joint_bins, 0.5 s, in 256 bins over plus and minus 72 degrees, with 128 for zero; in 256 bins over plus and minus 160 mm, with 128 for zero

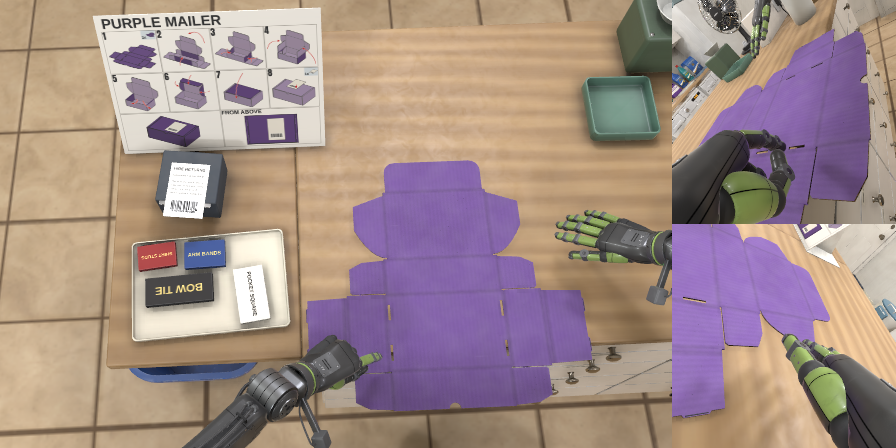R joints 53 54 -45 89 84 -71 -27, 526 -277 955, -3 -2 -100, 63 77 -4, 30, tips 56 104 75, 27 144 97, 4 153 102, -18 144 98, -40 123 85. L joints 57 87 -78 132 89 -30 -20, 342 222 941, 9 -14 -99, -54 82 -17, 0, tips 33 -78 94, 29 -110 121, 6 -40 64, -10 -38 59, -22 -38 55. Torso joints 453. Base. Camera 100 256 2286, 37 -2 -93, -4 -100 0

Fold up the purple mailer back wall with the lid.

144 106 120 85 133 116 87 78 128 128 128 128 128 128 128 128 128 128 128 128 128 128 128 125 115 122 127 141 122 94 0 128 128 128 128 128 128 128 128 128 128 128 128 128 128 128 128 128 128 128
